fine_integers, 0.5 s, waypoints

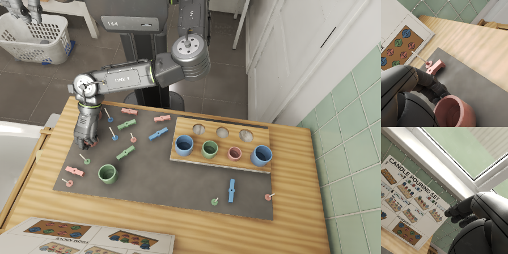R 492 -27 508, 10 -5 -99, 97 -23 11, 81, tips 13 -10 103, 18 89 104, 3 90 105, -11 90 102, -24 88 86. L 495 -126 38, 0 0 -100, -94 34 0, 38, tips 13 -13 104, 20 -65 105, 5 -63 105, -8 -34 54, -18 -33 49. Base. Camera 822 157 713, -48 7 -87, 3 100 6
49190,-2662,50776,23878,18737,710,8060,1255,-1030,10331,1775,8902,10426,332,8951,10525,-1054,8993,10217,-2366,8786,8575,49465,-12636,3815,-18027,25683,1,3813,1267,-1328,10445,2000,-6485,10536,536,-6316,10502,-804,-3374,5438,-1763,-3279,4917,0,0,0

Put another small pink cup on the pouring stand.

49203,-2666,50773,23868,18732,699,8060,1253,-1026,10332,1776,8898,10428,330,8947,10526,-1056,8989,10218,-2367,8783,8577,49461,-12090,8650,-18028,25684,-3,2111,1572,-4669,9332,1836,-4667,10134,445,-4605,9887,-796,-3341,5005,-1672,-3280,4604,-1,16,3
